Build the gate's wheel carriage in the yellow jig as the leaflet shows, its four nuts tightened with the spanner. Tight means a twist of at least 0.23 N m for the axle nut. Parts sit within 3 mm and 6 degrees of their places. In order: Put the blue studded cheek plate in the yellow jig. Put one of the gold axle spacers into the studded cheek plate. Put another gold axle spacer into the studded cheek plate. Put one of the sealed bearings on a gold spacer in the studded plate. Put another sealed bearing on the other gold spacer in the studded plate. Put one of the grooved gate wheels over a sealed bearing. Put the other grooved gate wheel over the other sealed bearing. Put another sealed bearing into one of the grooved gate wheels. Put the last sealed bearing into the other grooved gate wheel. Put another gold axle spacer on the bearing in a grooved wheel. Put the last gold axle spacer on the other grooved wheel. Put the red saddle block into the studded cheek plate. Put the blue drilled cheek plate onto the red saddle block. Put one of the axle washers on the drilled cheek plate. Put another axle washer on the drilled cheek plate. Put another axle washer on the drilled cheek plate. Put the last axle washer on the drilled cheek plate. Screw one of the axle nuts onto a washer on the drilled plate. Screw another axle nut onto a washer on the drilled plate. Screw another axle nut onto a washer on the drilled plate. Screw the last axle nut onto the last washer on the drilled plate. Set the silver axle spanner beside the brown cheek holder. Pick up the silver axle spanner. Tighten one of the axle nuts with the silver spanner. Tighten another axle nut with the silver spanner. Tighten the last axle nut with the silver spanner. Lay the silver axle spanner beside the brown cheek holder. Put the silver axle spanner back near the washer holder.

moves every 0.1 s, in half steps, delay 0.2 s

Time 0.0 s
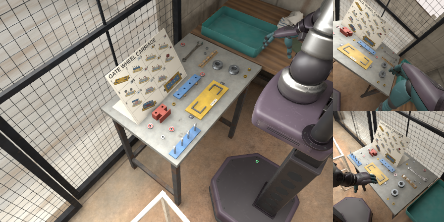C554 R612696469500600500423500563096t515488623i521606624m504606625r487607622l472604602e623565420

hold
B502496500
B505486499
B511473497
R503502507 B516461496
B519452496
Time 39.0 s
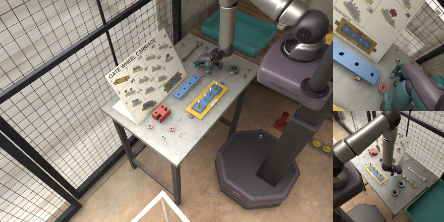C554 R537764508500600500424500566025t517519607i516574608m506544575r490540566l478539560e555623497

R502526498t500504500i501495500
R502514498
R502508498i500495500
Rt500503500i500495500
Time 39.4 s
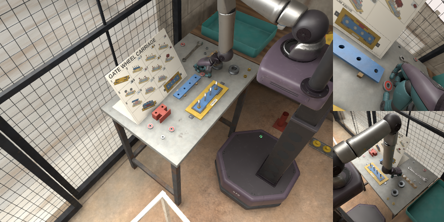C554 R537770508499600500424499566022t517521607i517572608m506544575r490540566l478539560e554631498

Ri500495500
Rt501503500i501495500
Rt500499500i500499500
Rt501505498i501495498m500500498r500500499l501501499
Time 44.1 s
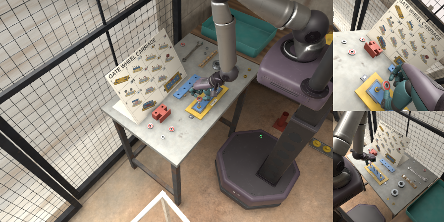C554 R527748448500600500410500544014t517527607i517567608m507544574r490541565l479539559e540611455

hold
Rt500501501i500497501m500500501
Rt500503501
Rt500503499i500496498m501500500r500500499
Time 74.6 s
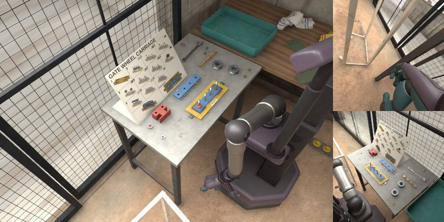C554 R542868373500600500400500493025t516519606i517574608m507544574r490540566l479539560e559729387

R500550500e500552500
R502552500e500554500
R502552500e500554500
R502554500e500556500
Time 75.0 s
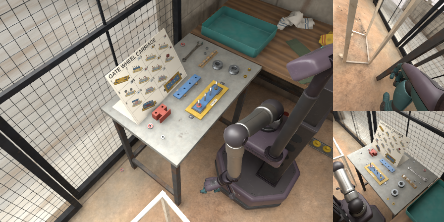C554 R542877373500600500400500493025t516519606i517574608m507544574r490540566l479539560e559737387

R500552502e500554500
R500550502e500552500
R500552502e500554500
R502552500e500554500
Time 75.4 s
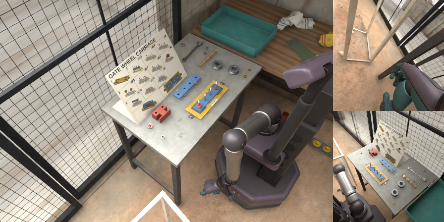C554 R542886373500600500400500493025t516519606i517574608m507544574r490540566l479539560e559747387

R502554500e500556498
R500552500e500554498
R500552500e500552498
R500550500e500552500
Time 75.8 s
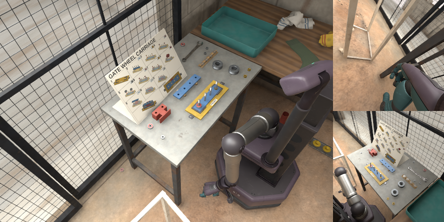C554 R542896373500600500400500493025t516519606i517574608m507544574r490540566l479539560e559756387

R500548500e500550500
R500548500e500550500
R500548500e500550500
R502548500e500550500
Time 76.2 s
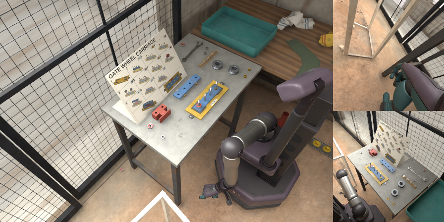C554 R542904373500600500400500493025t516519606i517574608m507544574r490540566l479539560e559765387

R502548500e500550500
R500550502e500552500
R500552502e500554500
R500554500e500556500
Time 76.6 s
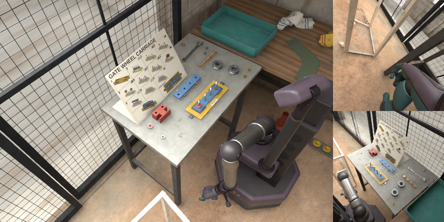C554 R542913373500600500400500493025t516519606i517574608m507544574r490540566l479539560e559773387

R500554500e500556500
R500552500e500554500
R500550500e500552500
R502552500e500552500
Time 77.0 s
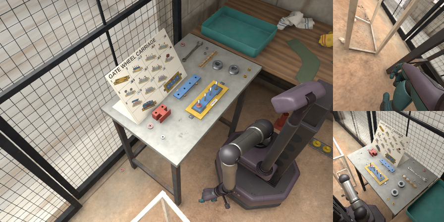C554 R542922373500600500400500493025t516519606i517574608m507544574r490540566l479539560e559783387

R502552500e500554500
R502554500e500556498
R500552500e500552500
R500552500e500554500
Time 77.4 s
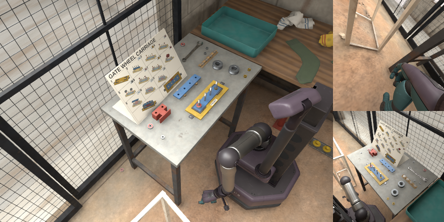C554 R542932373500600500400500493025t516519606i517574608m507544574r490540566l479539560e559792387

R500552500e500554500
R500552500e500552500
R500546500e502548500
R500540500e504542503
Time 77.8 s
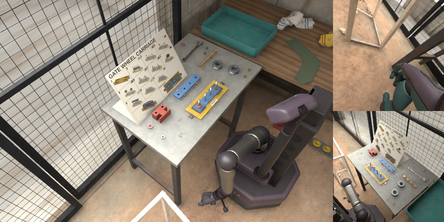C554 R542941373500600500400500493025t516519606i517574608m507544574r490540566l479539560e559801387

R500530502e504532503
R500524500e502524500
R500514500e500516500
hold
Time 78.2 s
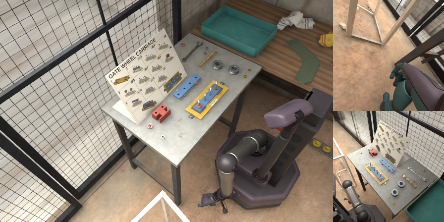C554 R542948373500600500400500493025t516519606i517574608m507544574r490540566l479539560e560809387

hold
hold
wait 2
R500498500e506500503
Re509500506
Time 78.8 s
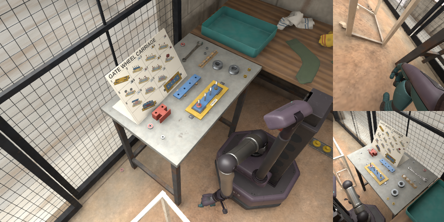C554 R542949373500600500400500493025t516519606i517574608m507544574r490540566l479539560e560810387

Re513500508
Re516500511
Re518500513
Re520502516
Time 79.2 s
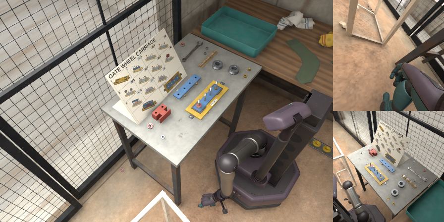C554 R542949373500600500400500493025t516519606i517574608m507544574r490540566l479539560e561810388

R500500500e518502515
Re516502513
R500500500
Re508502503
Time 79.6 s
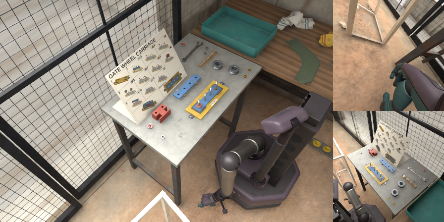C554 R542949373500600500400500493025t516519606i517574608m507544574r490540566l479539560e564810391

hold
hold
hold
R488500522500508500500
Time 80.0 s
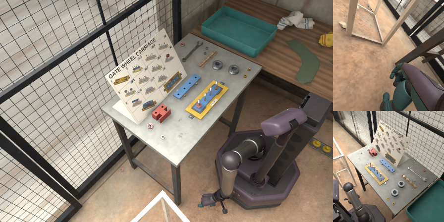C554 R542949373500600500400500493025t516519606i517574608m507544574r490540566l479539560e566810392

R474502546500518500500
R462502569500526500500
R456502578500530500500
R453502583500530500500
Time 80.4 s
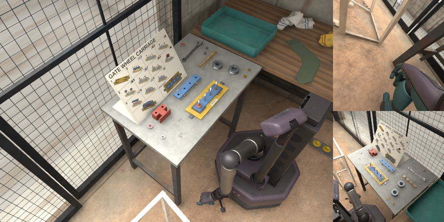C554 R539949377501600500400501499025t516519606i517574608m507544574r490540566l479539560e565810393

R453502583500532500500
R453502583500532502500
R453502583502532502500
R455502584500530500500
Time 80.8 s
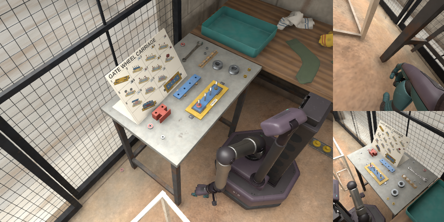C554 R531949391501600500402501517025t516519606i517574608m507544574r490540566l479539560e560810399

R453502583500530500500
R453502583500526500500
R453502583502522500500
R453502583502518500500
